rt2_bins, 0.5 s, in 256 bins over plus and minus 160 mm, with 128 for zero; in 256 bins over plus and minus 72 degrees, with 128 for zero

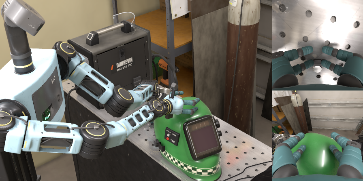R 536 331 265, 47 83 -30, 86 -50 -3, 64, tips 19 -40 131, 19 40 131, -19 40 131, -19 -40 131. L 360 532 -2, 9 15 -99, 88 -48 1, 17, tips 19 16 109, 19 -17 109, -19 -16 109, -19 16 109. Camera 737 -1091 1181, -24 83 -51, 97 24 -7

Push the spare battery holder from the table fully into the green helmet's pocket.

0 128 128 128 128 128 128 109 128 128 128 128 128 128 128 127 128 128 128 128 128 128 128 128 128 128 255 128 122 128 128 134 128 128 127 128 128 129 128
